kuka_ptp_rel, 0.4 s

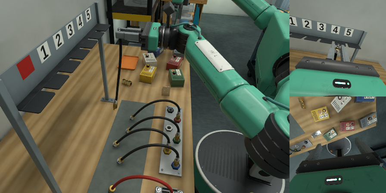R joints 118 25 -94 90 -65 98 -114, 572 -74 1116, 0 0 -100, 0 -100 0, 110. L joints 118 71 -103 123 18 -65 83, 652 390 1205, 98 22 0, 22 -98 1, 18. Torso joints 535. Camera 379 922 1450, 25 -72 -64, -93 -35 4

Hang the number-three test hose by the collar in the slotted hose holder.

R: PTP_REL {A1 -0.01, A2 0.00, A3 0.00, A4 -0.05, A5 0.00, A6 0.02, A7 -0.05}
L: PTP_REL {A1 1.21, A2 8.33, A3 -1.45, A4 -3.94, A5 -1.15, A6 12.04, A7 -3.88}
L: GRIP(0.4)
